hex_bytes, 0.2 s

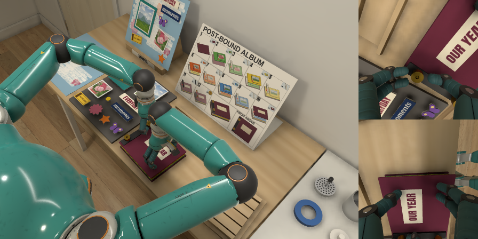R -52 914 555, -1 100 0, -75 -1 -66, 70, tips 0 -43 145, 12 45 146, -12 44 146. L -108 925 696, 0 100 0, -29 0 -96, 33, tips 0 26 129, 12 -25 131, -12 -25 130. Base. Camera 963, 0 79 62, 100 -1 0

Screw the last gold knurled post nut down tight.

8008008008008008006C08008008008008008008008008008077FF7C68028027B9BC4800800800800800800800800800800800800
